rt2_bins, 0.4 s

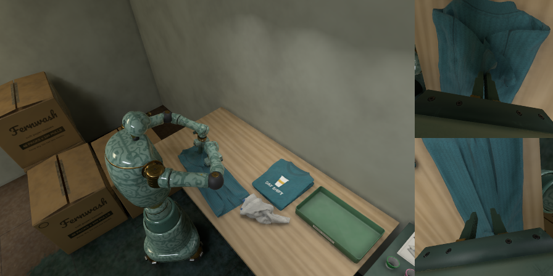R 436 -174 140, -1 1 -100, -100 6 1, 30. L 466 104 65, -26 3 -97, 96 -6 -26, 5. Base. Camera -13 -1184 1428, 30 68 -67, 85 -51 -14

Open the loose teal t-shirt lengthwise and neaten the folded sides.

0 128 128 128 128 128 128 186 113 128 134 126 105 128 242 128 128 128
